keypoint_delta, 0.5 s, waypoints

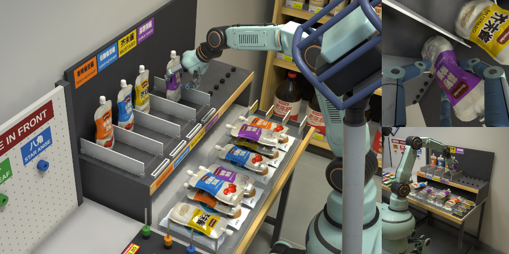R -6 929 1527, -54 79 29, -70 -61 37, 57, tips 0 -36 146, 32 18 146, -32 19 147. Base. Camera 1214, 3 60 80, 100 -4 0

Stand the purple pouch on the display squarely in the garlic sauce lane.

R500499500490491505511510494t500500500i494500499m506500498 B500500500
